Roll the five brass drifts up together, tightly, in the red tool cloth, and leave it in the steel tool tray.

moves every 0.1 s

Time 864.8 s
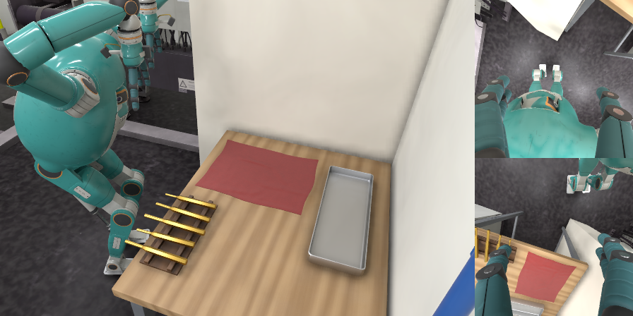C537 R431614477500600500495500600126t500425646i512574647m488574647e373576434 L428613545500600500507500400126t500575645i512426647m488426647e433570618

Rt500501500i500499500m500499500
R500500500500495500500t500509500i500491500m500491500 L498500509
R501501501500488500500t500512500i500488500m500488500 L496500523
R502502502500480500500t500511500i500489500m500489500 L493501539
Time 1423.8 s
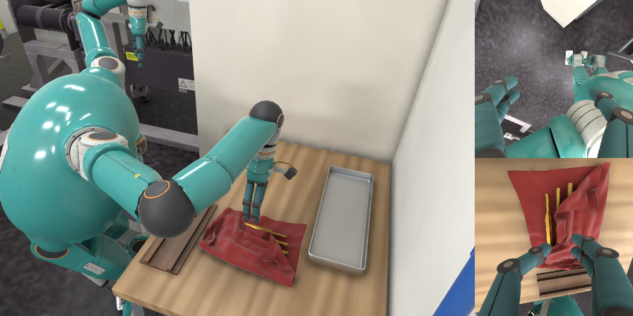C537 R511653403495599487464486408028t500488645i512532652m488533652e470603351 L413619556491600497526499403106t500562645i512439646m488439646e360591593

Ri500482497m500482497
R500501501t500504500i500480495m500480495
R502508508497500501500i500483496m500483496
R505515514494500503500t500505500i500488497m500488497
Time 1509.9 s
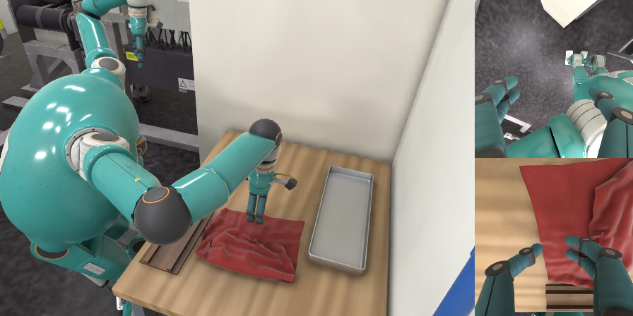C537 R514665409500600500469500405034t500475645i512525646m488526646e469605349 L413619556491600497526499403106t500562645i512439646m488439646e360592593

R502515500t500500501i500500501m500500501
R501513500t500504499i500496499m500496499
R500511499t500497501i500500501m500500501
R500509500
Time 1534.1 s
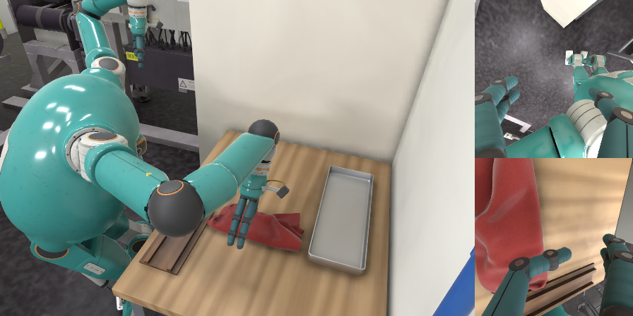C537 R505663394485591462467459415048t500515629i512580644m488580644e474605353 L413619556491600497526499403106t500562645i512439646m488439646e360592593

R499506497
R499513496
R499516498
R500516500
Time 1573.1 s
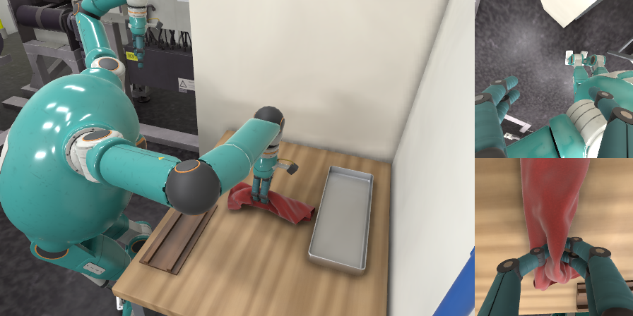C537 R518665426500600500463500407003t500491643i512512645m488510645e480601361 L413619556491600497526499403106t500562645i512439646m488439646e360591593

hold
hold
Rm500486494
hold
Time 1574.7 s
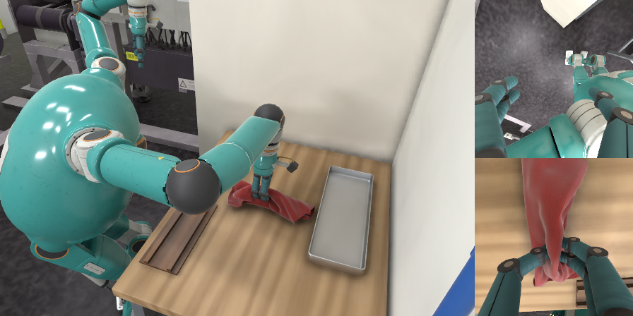C537 R517664426500600500463500407000t500492643i512508645m488507644e480600361 L413619556491600497526499403106t500562645i512439646m488439646e360592593

R500493500i500486494
R500493500m500487494
R500494500t500518490i500485493
R500496500
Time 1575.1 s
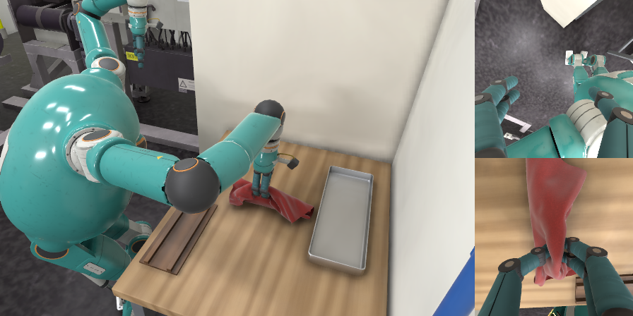C537 R517661426500600500462500407000t500492643i512508645m488507644e480600361 L413619556491600497526499403106t500562645i512439646m488439646e360592593

R500497500
hold
hold
hold
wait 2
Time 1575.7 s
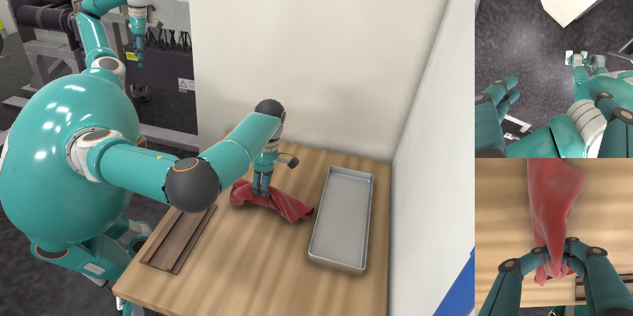C537 R518661426500600500463500407000t500492643i512508645m488507644e480600361 L413619556491600497526499403106t500562645i512439646m488439646e360592593

hold
R499497499
R499495499
R500494500
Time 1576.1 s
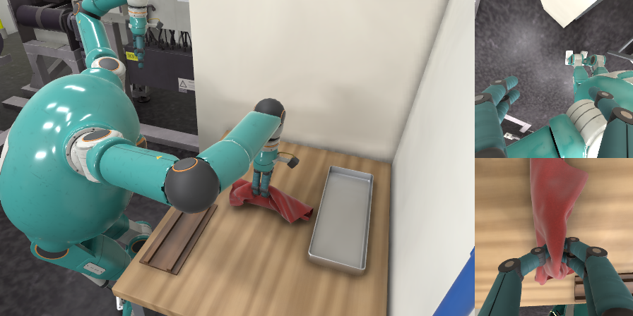C537 R517660426500600500463500407000t500492643i512507645m488507644e480599361 L413619556491600497526499403106t500562645i512439646m488439646e360592593

R500493500
R500493501
R500493501m500487494
hold
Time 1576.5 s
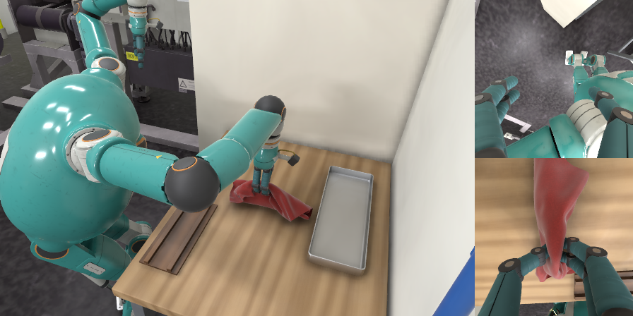C537 R518658426500600500462500407000t500492643i512507645m488507644e480599361 L413619556491600497526499403106t500562645i512439646m488439646e360592593

hold
R500495500
hold
hold
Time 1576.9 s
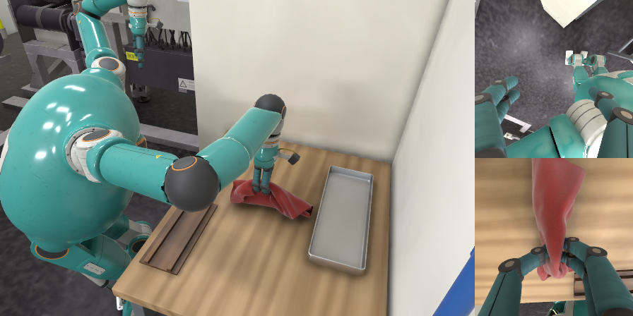C537 R518658426500600500463500407000t500492643i512507645m488506644e480599361 L413619556491600497526499403106t500562645i512439646m488439646e360592593

hold
hold
hold
hold
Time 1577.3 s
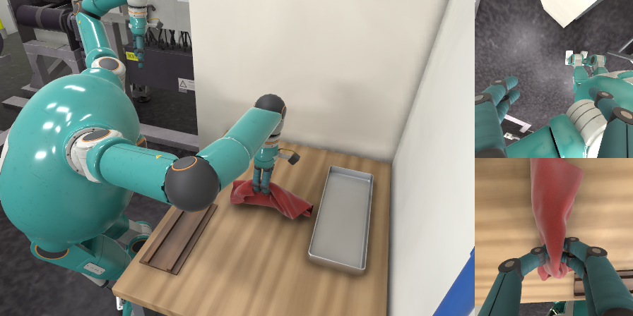C537 R518658426500600500463500407000t500492643i512507645m488506644e480599361 L413619556491600497526499403106t500562645i512439646m488439646e360592593

hold
hold
hold
hold
hold
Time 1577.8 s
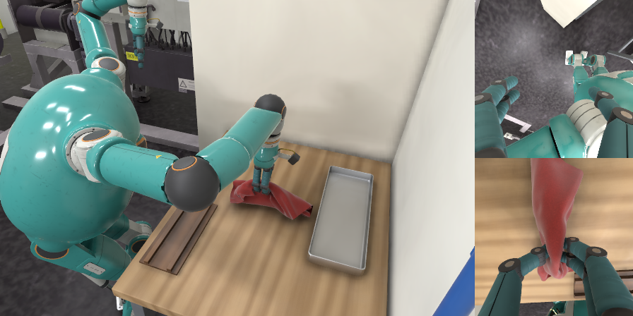C537 R518658426500600500463500407000t500492643i512507645m488506644e480599361 L413619556491600497526499403106t500562645i512439646m488439646e360592593

R499500500
R499503500
R500505500
R500504500
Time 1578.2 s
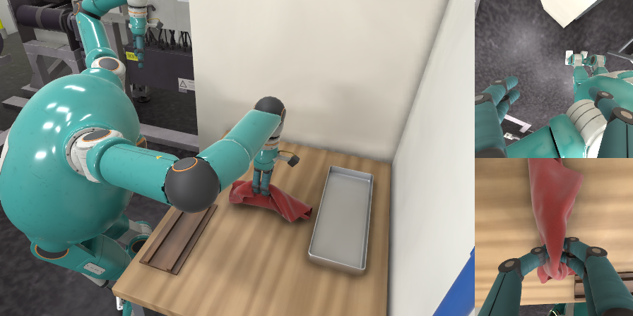C537 R518660426500600500462500407000t500492643i512507645m488506644e480599361 L413619556491600497526499403106t500562645i512439646m488439646e360592593

R499502500
hold
Rt500519490
hold
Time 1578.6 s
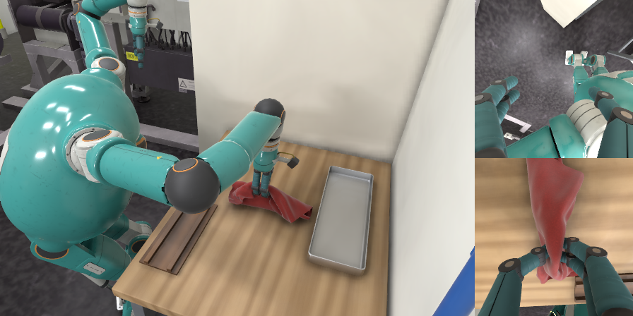C537 R517660426500600500463500407000t500492643i512507645m488506644e480600361 L413619556491600497526499403106t500562645i512439646m488439646e360592593

hold
Ri500485493m500486493
hold
hold
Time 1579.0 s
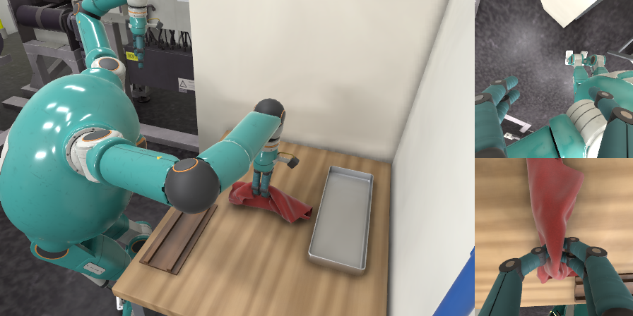C537 R517660426500600500463500407000t500492644i512507645m488507645e480600361 L413619556491600497526499403106t500562645i512439646m488439646e360592593

Rt500519489
hold
R500498500501500502500
R501498500502500505500
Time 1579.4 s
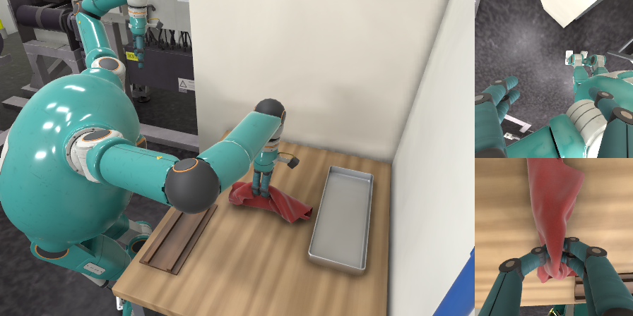C537 R517660426499600501462500407000t500492644i512507645m488507645e480600361 L413619556491600497526499403106t500562645i512439646m488439646e360592593

R501498500503500506500
R501497500503500507500
R501497499503500507500
R500497500503500507500
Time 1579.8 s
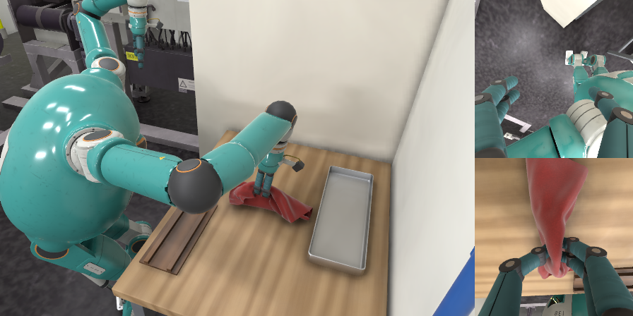C537 R518660426489599505462500407000t500492644i512507645m488507645e481601362 L413619556491600497526499403106t500562645i512439646m488439646e360592593

R500497500503500507500
R501497500503500507500
R501497500502500505500
R500496500501500503500
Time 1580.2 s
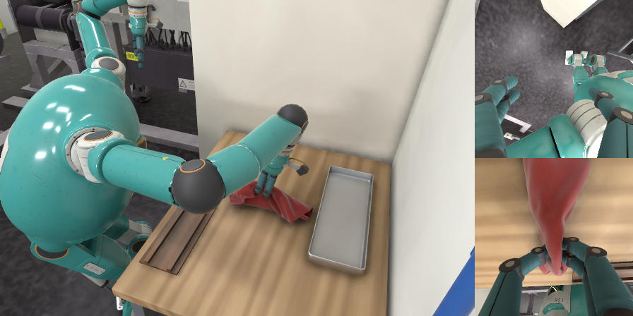C537 R518660426479597509462500407000t500492644i512507645m488506645e482602363 L413619556491600497526499403106t500562645i512439646m488439646e360592593

R499494500
R500492500
R500492500
R500493500
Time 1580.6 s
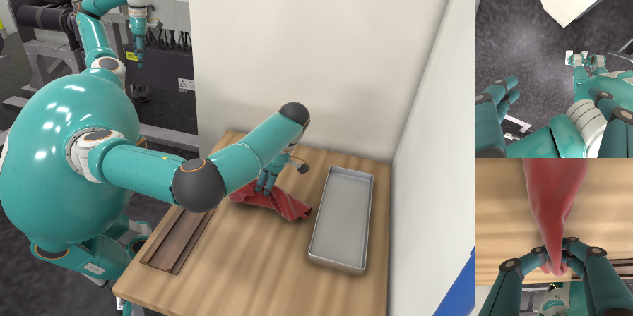C537 R518658426478597509462500407000t500492644i512507645m488506645e482601363 L413619556491600497526499403106t500562645i512439646m488439646e360592593

hold
R500496500
hold
hold
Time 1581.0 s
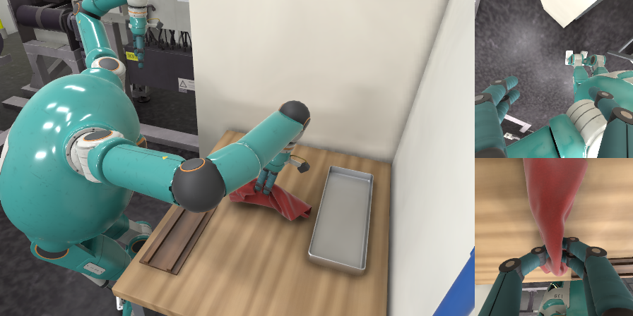C537 R518657426478597509462500407000t500492644i512507645m488506645e482601363 L413619556491600497526499403106t500562645i512439646m488439646e360592593

hold
hold
hold
R500492500
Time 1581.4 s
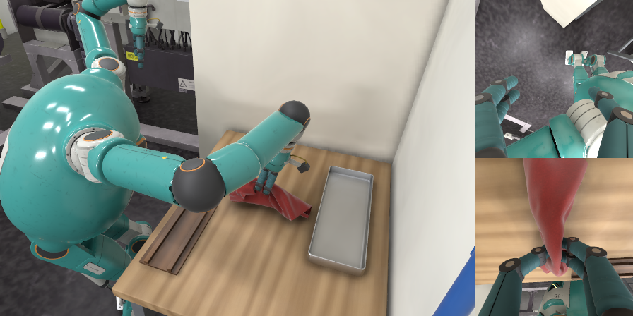C537 R518657426478597509462500407000t500492644i512507645m488506645e482601363 L413619556491600497526499403106t500562645i512439646m488439646e360592593

R501487499
R501482499
R502479499500499501500e500492504
R505477499500496501500e502491507
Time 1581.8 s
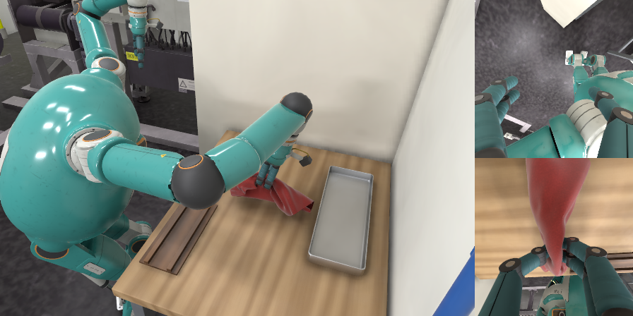C537 R518651425478597509463500407000t500492644i512507645m488506644e482599364 L413619556491600497526499403106t500562645i512439646m488439646e360592593

R508477498500493500500
R510484497499490500500
R511491497499488500500
R512495498500486500500
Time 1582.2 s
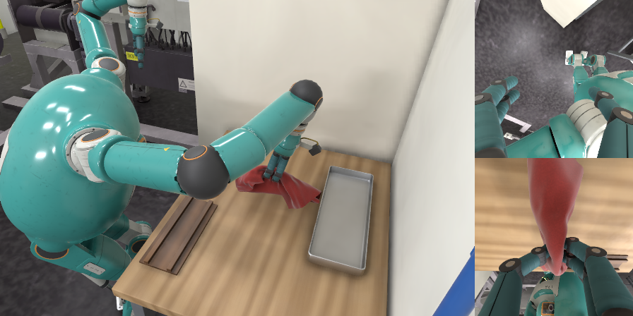C537 R523645424476597505476499403000t500492644i512507645m488506644e485598368 L413619556491600497526499403106t500562645i512439646m488439646e360592593

R512496498500486499500
R512497497499486499500
R511497497499486500500
R511498497499486500500
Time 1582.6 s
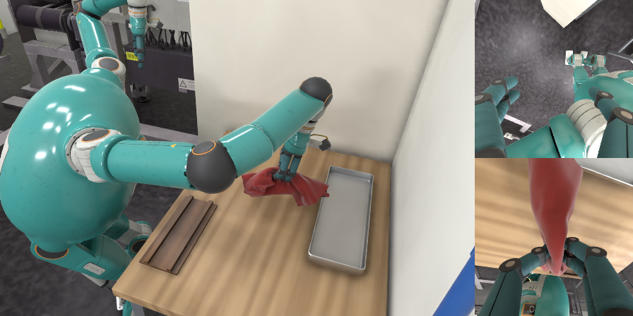C537 R528644423476597500495499400000t500492644i512507645m488506644e488598372 L413619556491600497526499403106t500562645i512439646m488439646e360592593

R512498497499486499500
R512497497499487499500
R511496497499487500500
R511497498499486500500e504496511
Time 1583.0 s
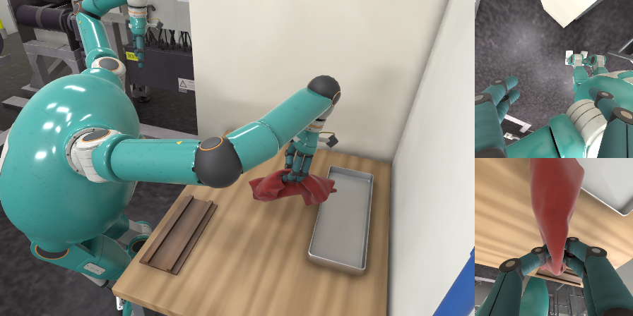C537 R534644421477597493519498402000t500492644i512507645m488506644e491599377 L413619556491600497526499403106t500562645i512439646m488439646e360592593

R512497498499486499500e502493510
R512497497500486499500e502494509
R511497497500486499500e503495509
R511497497499486499500e503497509
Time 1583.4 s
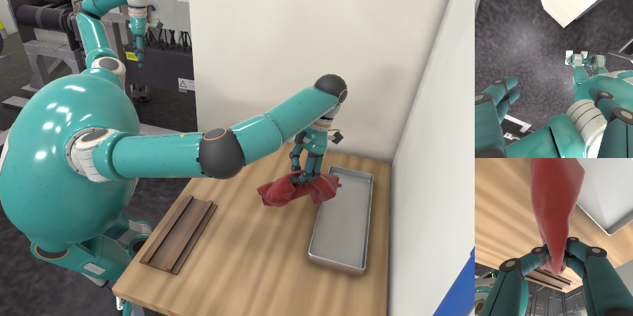C537 R539644420480597488540497408000t500492644i512507645m488506644e492597381 L413619556491600497526500403106t500562645i512439646m488439646e360592593

R512496498499486499500e503497510
R511497497499487500500e501493510
R511496497499487500500
R512496497499486499500
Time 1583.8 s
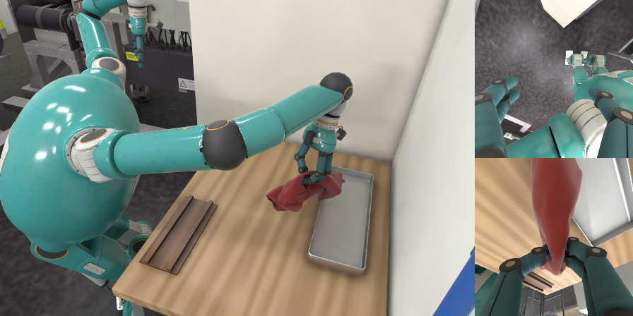C537 R544643418484597483558496419000t500492644i512507645m488506644e493595385 L413619556491600497526499403106t500562645i512439646m488439646e360592593

R511498497499486499500
R511497498499486499500
R511497498500486500500
R511497497500486500500
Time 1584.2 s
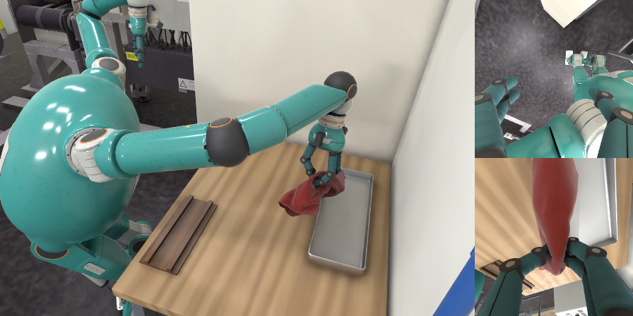C537 R550643417488597479574495433000t500492644i512507645m488506644e494595388 L413619556491600497526499403106t500562645i512439646m488439646e360592593

R511497497499486499500
R511497497499487499500
R511497497499487500500
R511497497499486500500
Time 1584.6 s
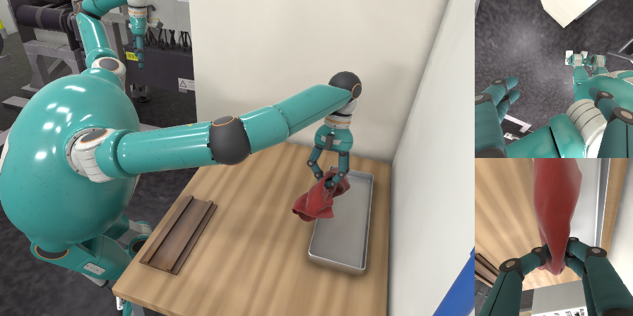C537 R555643415493597477586494450000t500492644i512507645m488506644e495596390 L413619556491600497526499403106t500562645i512439646m488439646e360592593

R512498498499487499500
R513503497499490499500
R513509496500493499500
R511511497
